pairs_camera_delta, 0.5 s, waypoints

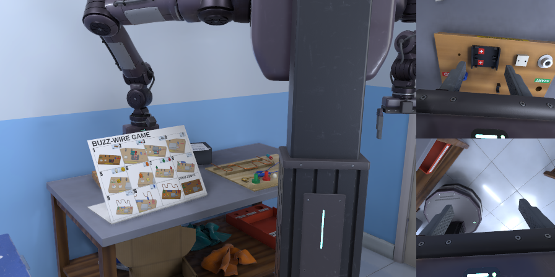R 601 -10 1330, 0 97 23, 100 2 -8, 110. L -218 72 1396, 0 97 22, -90 10 -43, 65. Base. Camera 459, 0 -97 -23

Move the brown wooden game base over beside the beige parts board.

R: position x=+0 y=+0 z=+0 rotation rx=+0.1 ry=+0.0 rz=+0.0 | L: position x=+2 y=+24 z=+6 rotation rx=+0.3 ry=-0.5 rz=-0.2 | base forward=+0 left=+0 turn_left=+0.0
